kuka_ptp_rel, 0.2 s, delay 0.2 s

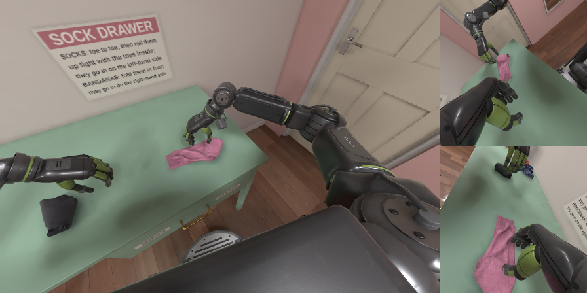R joints 69 36 -70 96 86 -65 -22, 483 -64 262, -1 -4 -100, 25 97 -4, 50, tips 15 14 124, 21 79 125, 4 79 126, -13 80 121, -28 81 109. L joints 29 68 -22 114 102 -79 -46, 378 274 296, 1 0 -100, -19 98 -1, 31, tips 15 -24 124, 21 -70 125, 4 -70 125, -12 -70 122, -28 -73 109. Torso joints 399. Base. Head -18 52. Camera 94 -22 722, 58 -19 -79, -31 -95 0

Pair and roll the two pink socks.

R: PTP_REL {A1 -2.16, A2 4.45, A3 1.18, A4 4.33, A5 -2.40, A6 3.59, A7 4.38}
R: GRIP(37.8)
R: SET_thumb({thumb_x 0.2, thumb_y 4.3, thumb_z -0.5})
R: SET_index({index_x 0.0, index_y -2.7, index_z -0.5})
R: SET_middle({middle_x 0.0, middle_y -2.3, middle_z -0.1})
R: SET_ring({ring_x 0.0, ring_y -3.1, ring_z 0.0})
R: SET_little({little_x 0.0, little_y -3.1, little_z 0.0})
L: GRIP(31.5)
